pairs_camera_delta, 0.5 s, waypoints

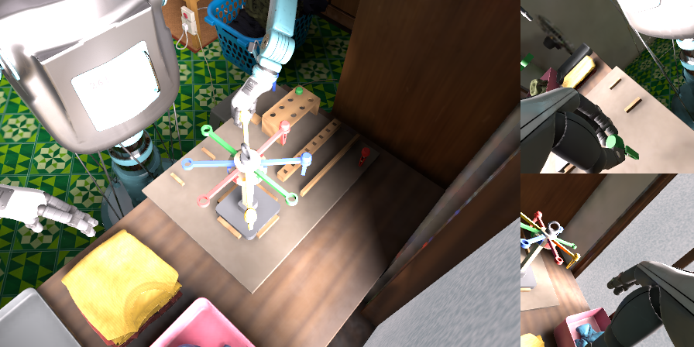R -338 90 688, 32 53 78, 94 -8 -33, 96, tips 15 -12 123, 21 106 124, 4 106 125. L -43 -151 1120, -2 53 85, 67 -62 40, 15, tips 15 -29 124, 21 -60 126, 4 -58 125. Base. Camera 991, 2 -53 -85

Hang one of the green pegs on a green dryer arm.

R: position x=+0 y=+0 z=+0 middle middle_x=+0 middle_y=+0 middle_z=+0 | L: position x=-46 y=-13 z=-180 rotation rx=+0.3 ry=+0.0 rz=+0.6 grip=-15 thumb thumb_x=+1 thumb_y=-12 thumb_z=-4 index index_x=-1 index_y=+9 index_z=-3 middle middle_x=+0 middle_y=+4 middle_z=-2
